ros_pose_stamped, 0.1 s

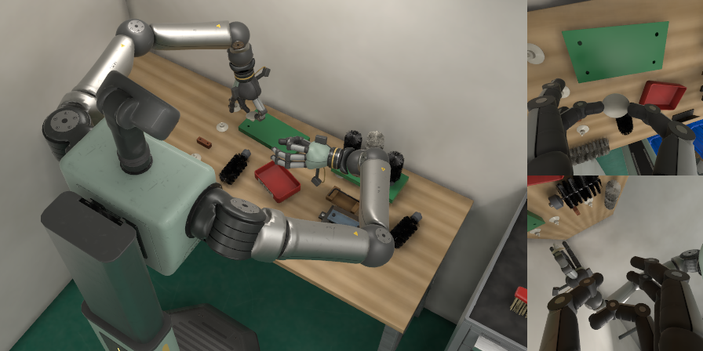R 498 -76 215, -22 97 -9, -90 -17 39, 34, tips 0 -27 145, 23 31 146, 0 25 147, -23 -22 97. L 615 104 124, -8 -19 -98, -25 -95 20, 30, tips 0 26 130, 23 -78 145, 0 -22 131, -23 -78 145. Base. Camera -481 -709 1696, 48 34 -81, 55 -83 -3
right_pose: {position: {x: 0.4976, y: -0.0757, z: 0.2155}, orientation: {x: -0.474, y: 0.565, z: 0.602, w: 0.307}}
right_gripper: {position: 0.0337}
right_thumb: {thumb_x: 0.0000, thumb_y: -0.0267, thumb_z: 0.1451}
right_index: {index_x: 0.0230, index_y: 0.0306, index_z: 0.1464}
right_middle: {middle_x: 0.0000, middle_y: 0.0246, middle_z: 0.1468}
right_ring: {ring_x: -0.0230, ring_y: -0.0217, ring_z: 0.0974}
left_pose: {position: {x: 0.6152, y: 0.1042, z: 0.1236}, orientation: {x: 0.986, y: -0.131, z: -0.028, w: 0.100}}
left_gripper: {position: 0.0303}
left_thumb: {thumb_x: 0.0000, thumb_y: 0.0258, thumb_z: 0.1297}
left_index: {index_x: 0.0230, index_y: -0.0780, index_z: 0.1452}
left_middle: {middle_x: 0.0000, middle_y: -0.0222, middle_z: 0.1308}
left_ring: {ring_x: -0.0230, ring_y: -0.0780, ring_z: 0.1452}
base: {forward: 0.0000, left: 0.0000, turn_left: 0.000}

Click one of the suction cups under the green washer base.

right_pose: {position: {x: 0.4980, y: -0.0758, z: 0.2160}, orientation: {x: -0.474, y: 0.565, z: 0.602, w: 0.307}}
right_gripper: {position: 0.0333}
right_thumb: {thumb_x: 0.0000, thumb_y: -0.0266, thumb_z: 0.1452}
right_index: {index_x: 0.0230, index_y: 0.0307, index_z: 0.1464}
right_middle: {middle_x: 0.0000, middle_y: 0.0245, middle_z: 0.1470}
right_ring: {ring_x: -0.0230, ring_y: -0.0216, ring_z: 0.0979}
left_pose: {position: {x: 0.6382, y: 0.1314, z: 0.0982}, orientation: {x: 0.982, y: -0.189, z: -0.001, w: 0.021}}
left_gripper: {position: 0.0155}
left_thumb: {thumb_x: 0.0000, thumb_y: 0.0112, thumb_z: 0.1224}
left_index: {index_x: 0.0230, index_y: -0.0779, index_z: 0.1453}
left_middle: {middle_x: 0.0000, middle_y: -0.0015, middle_z: 0.1202}
left_ring: {ring_x: -0.0230, ring_y: -0.0779, ring_z: 0.1453}
